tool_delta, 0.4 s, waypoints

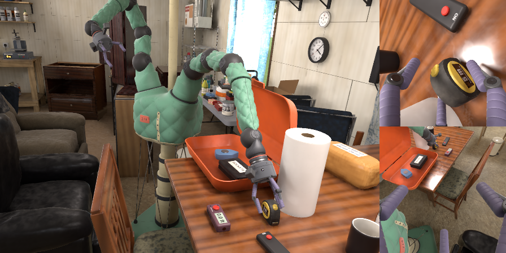R -350 146 1343, 60 47 -65, -46 -46 -76, 102. L 294 537 757, 25 71 -66, -94 35 3, 76. Camera 1497, 1 34 94, 100 -4 0

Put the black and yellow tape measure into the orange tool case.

R500500500 L501500503500500500460
